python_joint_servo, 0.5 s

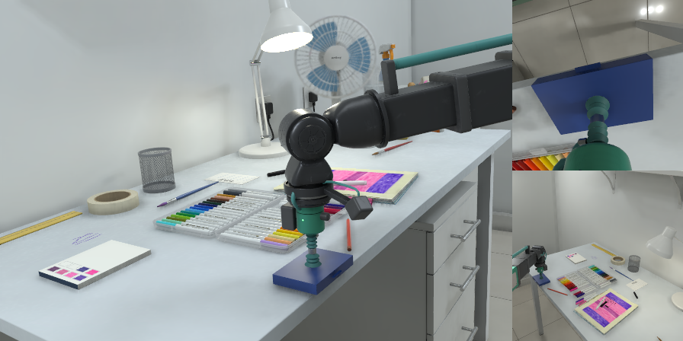R joints -45 83 91 85 0 -83 45, 509 461 18, 0 0 -100, 0 100 0, 0. Torso joints 542. Camera 131 1074 346, 59 -77 -24, -80 -59 -8
arm.servo_j([-0.787, 1.448, 0.091, 0.085, 0.000, -1.448, 0.787])
arm.gripper.move(0.000)
torso.move(0.542)

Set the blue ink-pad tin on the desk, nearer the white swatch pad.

arm.servo_j([-0.788, 1.512, 0.088, 0.083, 0.000, -1.511, 0.788])
